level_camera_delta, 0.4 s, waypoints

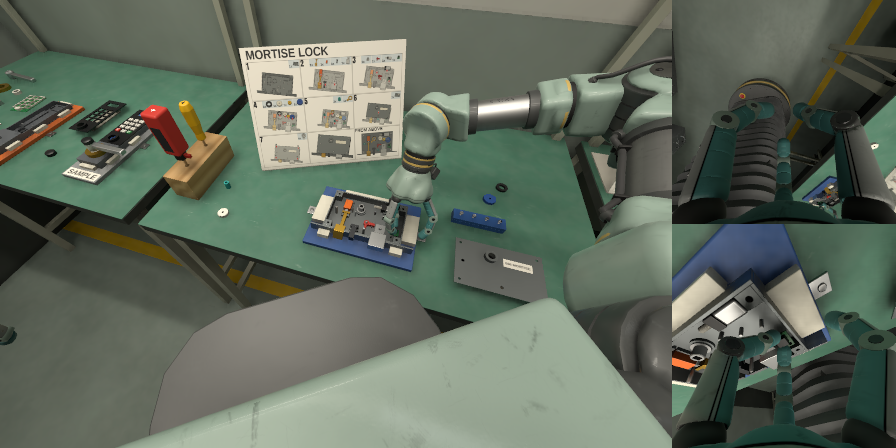R 143 498 337, -11 94 -31, 21 -28 -94, 41, tips 0 -13 146, 50 29 147, -12 7 146. L -488 370 68, 0 100 0, -59 0 81, 41, tips 0 21 147, 18 -11 147, -37 -22 146. Base. Camera 539, 0 82 57, 100 0 0

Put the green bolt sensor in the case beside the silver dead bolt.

R499509500500500500485t500502499i500500500m503496498 L500500500500500500499t500500500i501500500m500500500 B500500500
